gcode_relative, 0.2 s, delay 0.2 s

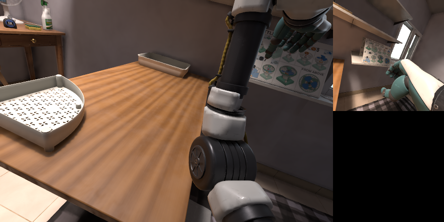R 606 -496 1080, 42 -49 -76, 8 -82 57, 40, tips 15 20 124, 21 74 125, 4 74 125, -12 75 122, -27 77 109. Base. Head -28 2. Camera 336 -46 1062, 75 -47 -47, -41 -88 23

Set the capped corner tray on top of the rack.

G91 G1 X-0.8 Y-0.5 Z0.2 A0.0 B0.0 C0.0 S39.9
M100 (base) -3.9 -1.4 6.5
